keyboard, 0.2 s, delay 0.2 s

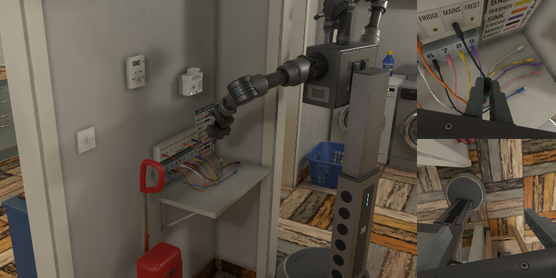R 661 301 2428, 0 100 0, 45 0 89, 110. L 28 740 2060, -23 77 60, 93 0 36, 10. Base. Camera 966, 0 34 94, 100 0 0

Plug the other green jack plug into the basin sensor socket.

L> a33 r1 s26 q8 x10
